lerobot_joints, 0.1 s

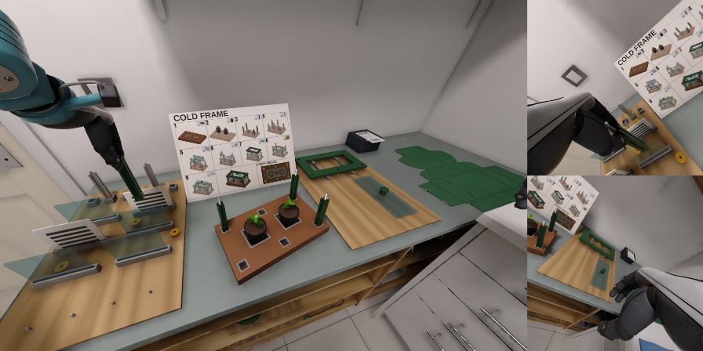R joints 133 95 -87 121 90 -85 23, 425 -427 1051, 0 0 -100, 100 6 0, 46, tips 15 16 124, 24 77 125, 6 77 125. L joints 145 68 -103 124 79 -99 80, 474 336 1077, 3 2 -100, -87 -50 -3, 3, tips 15 -34 124, 16 -59 125, 7 -45 63. Torso joints 204. Base. Head 6 37. Camera 199 9 1271, 79 8 -61, 10 -99 0
{"right_j1.pos": 133.0, "right_j2.pos": 95.1, "right_j3.pos": -87.3, "right_j4.pos": 120.8, "right_j5.pos": 90.4, "right_j6.pos": -85.2, "right_j7.pos": 22.6, "right_grip.pos": 48, "right_thumb_x.pos": 15.0, "right_thumb_y.pos": 16.4, "right_thumb_z.pos": 124.3, "right_index_x.pos": 23.8, "right_index_y.pos": 77.3, "right_index_z.pos": 125.4, "right_middle_x.pos": 6.5, "right_middle_y.pos": 77.5, "right_middle_z.pos": 125.3, "left_j1.pos": 145.5, "left_j2.pos": 67.5, "left_j3.pos": -102.7, "left_j4.pos": 124.2, "left_j5.pos": 79.3, "left_j6.pos": -98.9, "left_j7.pos": 80.0, "left_grip.pos": 3, "left_thumb_x.pos": 15.4, "left_thumb_y.pos": -34.1, "left_thumb_z.pos": 123.9, "left_index_x.pos": 15.7, "left_index_y.pos": -59.3, "left_index_z.pos": 124.8, "left_middle_x.pos": 6.8, "left_middle_y.pos": -44.7, "left_middle_z.pos": 62.9, "t1.pos": 204.2, "forward.pos": 0.0, "left.pos": 0.0, "turn_left.pos": 0.0, "pan.pos": 5.8, "tilt.pos": 37.3}

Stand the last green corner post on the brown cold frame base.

{"right_j1.pos": 133.1, "right_j2.pos": 95.2, "right_j3.pos": -87.3, "right_j4.pos": 120.7, "right_j5.pos": 90.4, "right_j6.pos": -85.2, "right_j7.pos": 22.5, "right_grip.pos": 48, "right_thumb_x.pos": 15.2, "right_thumb_y.pos": 16.3, "right_thumb_z.pos": 124.3, "right_index_x.pos": 23.7, "right_index_y.pos": 76.7, "right_index_z.pos": 125.3, "right_middle_x.pos": 6.5, "right_middle_y.pos": 77.7, "right_middle_z.pos": 125.3, "left_j1.pos": 145.0, "left_j2.pos": 59.8, "left_j3.pos": -100.2, "left_j4.pos": 127.9, "left_j5.pos": 84.1, "left_j6.pos": -102.0, "left_j7.pos": 92.5, "left_grip.pos": 0, "left_thumb_x.pos": 17.1, "left_thumb_y.pos": -47.9, "left_thumb_z.pos": 119.6, "left_index_x.pos": 17.6, "left_index_y.pos": -46.8, "left_index_z.pos": 120.4, "left_middle_x.pos": 6.8, "left_middle_y.pos": -44.8, "left_middle_z.pos": 62.8, "t1.pos": 204.1, "forward.pos": -0.1, "left.pos": 0.0, "turn_left.pos": 0.0, "pan.pos": 5.9, "tilt.pos": 37.3}
